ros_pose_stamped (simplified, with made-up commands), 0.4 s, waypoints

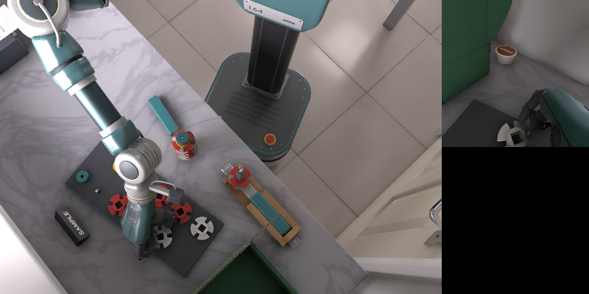R 627 -23 24, 6 43 -90, 99 -16 -1, 29, tips 17 17 107, 16 77 108, 6 44 71, -10 40 63, -21 39 56. Camera 609 119 981, -23 -11 -97, -40 92 -1
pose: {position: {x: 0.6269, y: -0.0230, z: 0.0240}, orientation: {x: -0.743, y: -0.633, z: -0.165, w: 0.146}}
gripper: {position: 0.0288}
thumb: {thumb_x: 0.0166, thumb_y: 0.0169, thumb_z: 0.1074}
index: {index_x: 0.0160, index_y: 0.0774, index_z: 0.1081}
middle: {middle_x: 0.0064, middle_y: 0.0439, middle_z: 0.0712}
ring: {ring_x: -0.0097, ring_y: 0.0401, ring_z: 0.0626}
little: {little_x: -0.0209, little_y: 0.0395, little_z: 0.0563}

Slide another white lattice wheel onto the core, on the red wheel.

pose: {position: {x: 0.5983, y: -0.0079, z: 0.0701}, orientation: {x: -0.792, y: -0.553, z: -0.210, w: 0.152}}
gripper: {position: 0.0141}
thumb: {thumb_x: 0.0168, thumb_y: 0.0244, thumb_z: 0.1053}
index: {index_x: 0.0169, index_y: 0.0694, index_z: 0.1059}
middle: {middle_x: 0.0064, middle_y: 0.0439, middle_z: 0.0661}
ring: {ring_x: -0.0097, ring_y: 0.0401, ring_z: 0.0586}
little: {little_x: -0.0208, little_y: 0.0398, little_z: 0.0535}
